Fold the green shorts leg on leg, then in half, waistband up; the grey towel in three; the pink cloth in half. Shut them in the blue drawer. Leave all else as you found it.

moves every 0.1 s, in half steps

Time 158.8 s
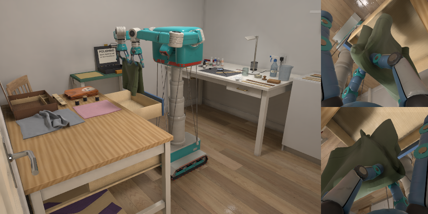C522 R428584706500600500575500566004t500509618i583500619m500526621r425500622e415542776 L458583665501600500423501436002t500499619i575500622m500484620r415500618e525540639

R478510537500494500500e481508537 L481508537
R476510540500494500500 L480510542
R474508542500492500500 L479510543499498501500
R476510546500492500500 L479510546
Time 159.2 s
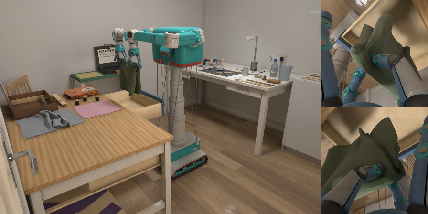C522 R423587714500600500572500570004t500509618i583500619m500526621r425500622e411544785 L454586673501600500424500435002t500499619i575500622m500484620r415500618e519541643

R474512547500492500500 L479510546
R473512546500492500500 L479510546
R473510543500492500500 L477512544500498500500
R477510542501494501500 L478510540
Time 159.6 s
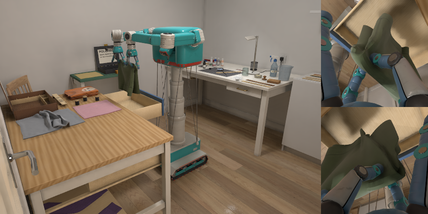C522 R416590724500600499567501574004t500509618i583500619m500526621r425500622e408546795 L448590684501600500425500434002t500499619i575500622m500484620r415500618e512542649

R478508540501494501500 L481508537
R481506534501494499500 L485506533
R484504529501494499500 L488506527
R488504522 L492504520
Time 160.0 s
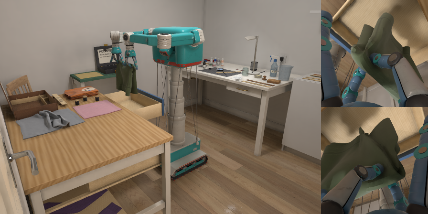C522 R412593731500600500564500576004t500509618i583500619m500526621r425500622e406547802 L444592691501600500425500434002t500499619i575500622m500484620r415500618e507543655

R492502517500496500500 L495500511500498500500
L499498504
hold
hold
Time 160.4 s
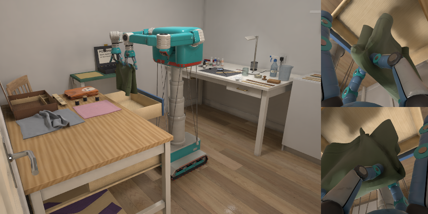C522 R411593732500600500564500577004t500509618i583500619m500526621r425500622e406548804 L443592692501600500425500434002t500499619i575500622m500484620r415500618e506544656

hold
hold
hold
hold
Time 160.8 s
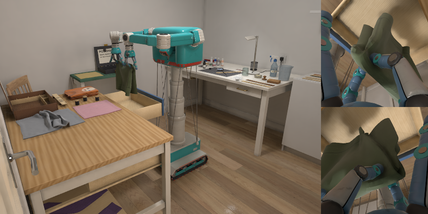C522 R411593732500600500564500577004t500509618i583500619m500526621r425500622e406548804 L443592692501600500425500434002t500499619i575500622m500484620r415500618e506544656

hold
hold
hold
hold
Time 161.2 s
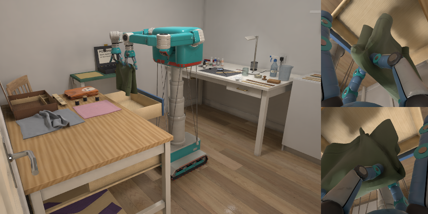C522 R411593732500600500564500577004t500509618i583500619m500526621r425500622e406548804 L443592692501600500425500434002t500499619i575500622m500484620r415500618e506544656

hold
hold
hold
hold
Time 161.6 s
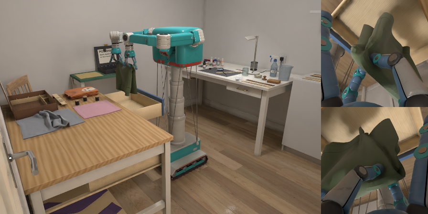C522 R411593732500600500564500577004t500509618i583500619m500526621r425500622e406548804 L443592692501600500425500434002t500499619i575500622m500484620r415500618e506544656

hold
hold
hold
hold
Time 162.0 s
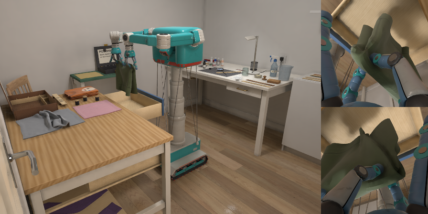C522 R411593732500600500564500577004t500509618i583500619m500526621r425500622e406548804 L443592692501600500425500434002t500499619i575500622m500484620r415500618e506544656

hold
hold
hold
hold
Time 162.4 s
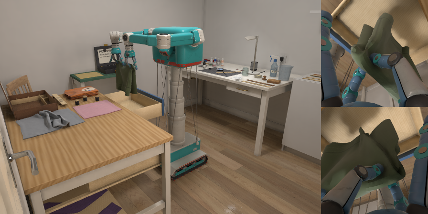C522 R411593732500600500564500577004t500509618i583500619m500526621r425500622e406548804 L443592692501600500425500434002t500499619i575500622m500484620r415500618e506544656

hold
hold
hold
R500502503499500501500 L503502497499500501500
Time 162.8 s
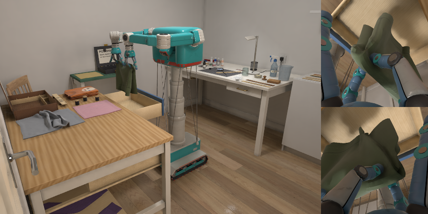C522 R411593732500600500564500577004t500509618i583500619m500526621r425500622e406548804 L443592692500600500425500434002t500499619i575500622m500484620r415500618e506544656

R500508503 L503508497
R501514501500500503500 L503516497499500501500
R500520500500500503500 L503522497497500503500
R499526499497500503500 L501526496497500503500
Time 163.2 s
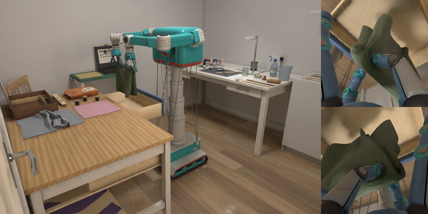C522 R411597732499600499564502577004t500509618i583500619m500526621r425500622e406549805 L443596692499600499425498433002t500499619i575500622m500484620r415500618e506546656

R496528499497502503500 L498528496497500503500
R494530497497502506500 L497532494497502506500
R493532496497502506500 L496534493497502506500
R491534495496500504500 L494536489496500504500
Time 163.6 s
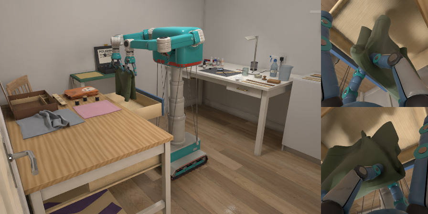C522 R410605731495600497565506576004t500509618i583500619m500526621r425500622e406553805 L441604691495600497425494434002t500499619i575500622m500484620r415500618e507549656

R490536493496500504500 L491536489496500504500
R488536492496502507500 L488536489496500504500
R487534490496502507500 L488534486496500507500
R484532488496500507500 L485532486495500509500
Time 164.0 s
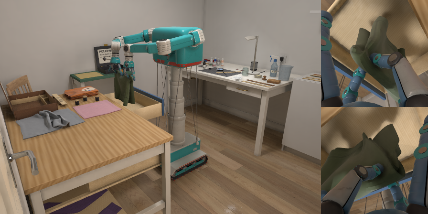C522 R407612729492599494566510575004t500509618i583500619m500526621r425500622e407557805 L439611689492599494426490434002t500499619i575500622m500484620r415500618e506553657

R478530485495500509500 L483532483493500507500
R473528482493500507500 L475530479493500507500
R470528480493500507500 L472528477495500509500
R470526477495500509500 L471526475495500509500
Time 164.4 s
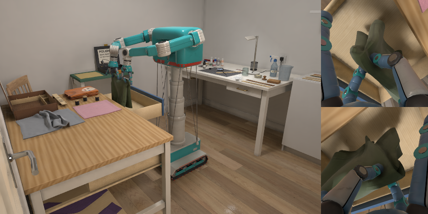C522 R400620725486598489565517574004t500509618i583500619m500526621r425500622e408561803 L432619684486598489427482434002t500499619i575500622m500484620r415500618e505556659

R468522475495500509500 L470524474495500509500
R470520477495500509500 L470524474495500509500
R470518480495500509500 L471522475493500507500
R473518480496500507500 L472518477494500506500
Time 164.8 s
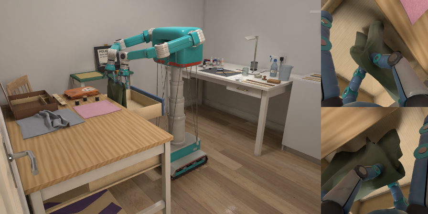C522 R394625720481597486564523573004t500509618i583500619m500526621r425500622e409563800 L425625679481597486428476435002t500499619i575500622m500484620r415500618e503559663

R474516481496500507500 L475516479496500507500
R475512482494500506500 L477514481496500507500
R477510484496500504500 L480512481496500504500
R480508486497500506500 L481508485496500504500
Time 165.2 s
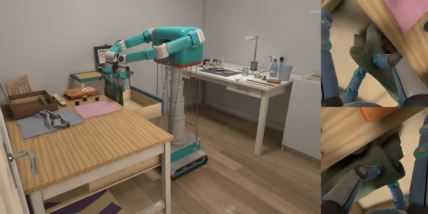C522 R388628716477596483563527572004t500509618i583500619m500526621r425500622e411565796 L420628675477596483429472436002t500499619i575500622m500484620r415500618e501561668

R486506489497500506500 L485506486496500504500
R488502492 L488504489t500482486
R491502495499498501500 L491502492497500503500
R494498497 Lm500526483
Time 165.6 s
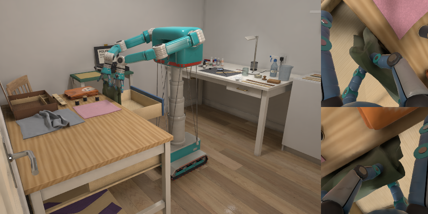C522 R386630714476595482562530572004t500509618i583500619m500526621r425500622e411566794 L417630673475595481429469436002t500499620i575500622m500484620r415500618e500562671

R500496500499500501500 Lt500482485
hold
R501496501
hold
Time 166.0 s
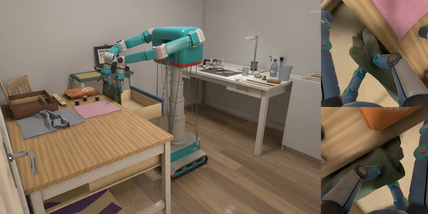C522 R385630714475595482563530572004t500509618i583500619m500526621r425500622e411566794 L417630673475595481429469436002t500499620i575500622m500484620r415500618e500562671

hold
hold
hold
hold
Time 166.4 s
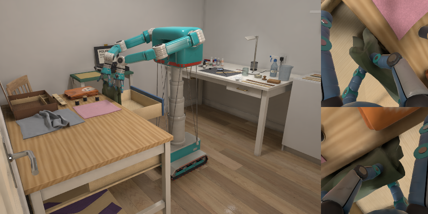C522 R386630714475595482563530572004t500509618i583500619m500526621r425500622e411566794 L417630673475595481429469436002t500499620i575500622m500484620r415500618e500562671

hold
hold
hold
R504504504 L506504503
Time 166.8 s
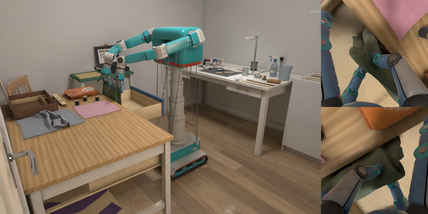C522 R386630714475595482563530572004t500509618i583500619m500526621r425500622e411566794 L417630673475595481429469436002t500499620i575500622m500484620r415500618e500562671

R509512508 L509512505
R514514511 L513514510
R516510512 L517510514
R520506516 L522506515
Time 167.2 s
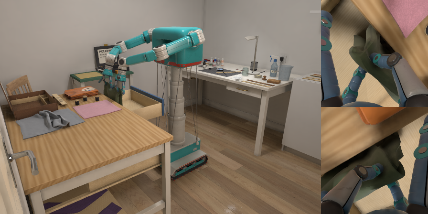C522 R388633716475595482562530572004t500509618i583500619m500526621r425500622e411568796 L420633675475595481429469436002t500499620i575500622m500484620r415500618e501564669

R526504519 L526504516
R527504520 L529504519
R529504522 L530504520
R529504522 L530504520
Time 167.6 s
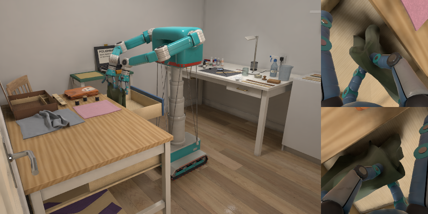C522 R394635720475595482562530572004t500509618i583500619m500526621r425500622e411569800 L426635679475595481429469436002t500499620i575500622m500484620r415500618e504565665

R529504522 L530504520503500500500
R527506520 L530504520
R526508519e498500514 L529506519
R523510519 L525510518
